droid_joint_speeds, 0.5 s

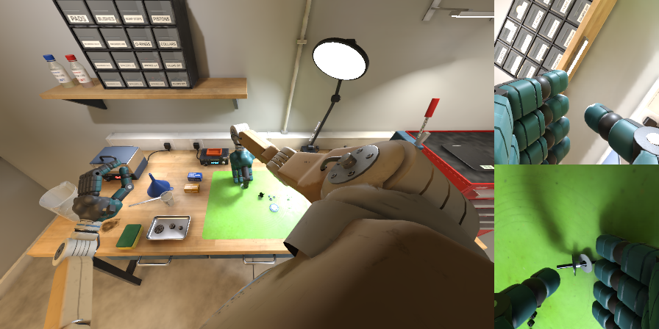R joints 33 34 47 -142 105 -160, 481 -459 46, -30 20 -93, 78 -51 -36, 38, tips 0 -33 180, 43 31 184, 14 31 184, -14 31 184, -43 31 184. L joints 31 0 52 125 -50 -90, 712 -26 286, 60 -74 32, -20 -52 -83, 16, tips 0 23 180, 43 -19 183, 14 -19 183, -14 -19 183, -43 -19 183. Torso joints 690. Camera 79 -63 731, 49 -51 -70, -72 -70 0

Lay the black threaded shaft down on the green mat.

[0.03, 0.08, 0.16, 0.08, 0.18, 0.08, 0.76, 0.000, 0.000, 0.000, 0.000, 0.000, -0.002, 0.000, 0.000, -0.002, 0.000, 0.000, -0.002, 0.000, 0.000, 0.000, 0.00, 0.00, 0.00, 0.00, 0.00, 0.00, 0.89, 0.000, 0.000, 0.000, 0.000, 0.000, 0.000, 0.000, 0.000, 0.000, 0.000, 0.000, 0.000, 0.000, 0.000, 0.000, 0.000]
